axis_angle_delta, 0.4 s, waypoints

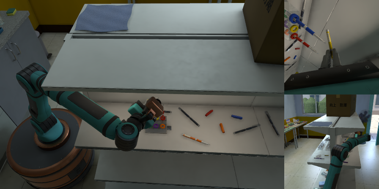R 771 -359 196, 55 82 -15, -59 51 62, 8. Base. Camera 675 -965 923, 6 67 -74, 99 -13 -4

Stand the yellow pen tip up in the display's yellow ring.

position: 1.7 -1.1 -3.0; rotation: -0.78 -0.54 0.32 36.9; gripper: 0.7
